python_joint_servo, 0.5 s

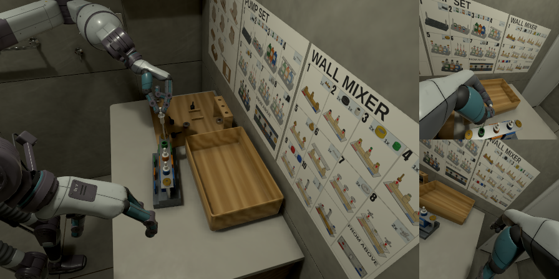R joints 61 60 -17 125 60 -99 38, 613 -354 1210, 1 0 -100, 100 0 1, 119, tips 21 -14 152, 30 130 154, 6 130 154. L joints 112 59 -94 120 65 -41 93, 695 83 1180, 3 -67 -74, -100 -8 2, 0, tips 21 -47 153, 25 -69 155, 9 -56 78. Torso joints 514. Camera 765 -637 1711, 10 72 -69, 99 -11 2
right.servo_j([1.071, 1.056, -0.291, 2.176, 1.056, -1.726, 0.668])
right.gripper.move(0.119)
right.move_thumb(0.021, -0.014, 0.152)
right.move_index(0.030, 0.130, 0.154)
right.move_middle(0.006, 0.130, 0.154)
left.servo_j([1.963, 1.032, -1.641, 2.086, 1.129, -0.724, 1.615])
left.gripper.move(0.000)
left.move_thumb(0.021, -0.047, 0.153)
left.move_index(0.025, -0.069, 0.155)
left.move_middle(0.009, -0.056, 0.078)
torso.move(0.514)

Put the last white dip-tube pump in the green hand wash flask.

right.move_middle(0.006, 0.130, 0.155)
left.servo_j([1.953, 1.033, -1.647, 2.074, 1.166, -0.704, 1.573])
left.move_thumb(0.026, -0.064, 0.147)
left.move_index(0.027, -0.053, 0.148)
